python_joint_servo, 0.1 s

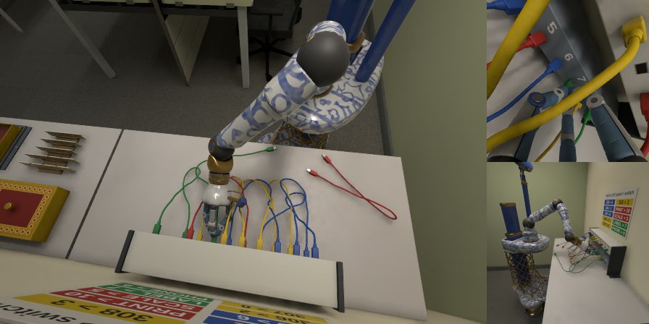R joints -21 55 -39 105 129 56 -70, 696 17 888, 75 36 -55, 62 -67 41, 0, tips 0 -7 148, 3 4 148, -9 5 147. Torso joints 526. Base. Camera 706 168 1566, -32 -28 -90, -56 83 -5
arm.servo_j([-0.365, 0.955, -0.689, 1.840, 2.258, 0.980, -1.227])
arm.gripper.move(0.000)
arm.move_thumb(0.000, -0.007, 0.148)
arm.move_index(0.003, 0.004, 0.148)
arm.move_middle(-0.009, 0.005, 0.147)
torso.move(0.526)
base.move(0.000, 0.000, 0.000)

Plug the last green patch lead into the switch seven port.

arm.servo_j([-0.374, 0.982, -0.691, 1.802, 2.276, 0.974, -1.210])
arm.move_thumb(0.000, 0.001, 0.143)
arm.move_index(-0.008, -0.004, 0.141)
arm.move_middle(0.000, 0.000, 0.142)
torso.move(0.527)
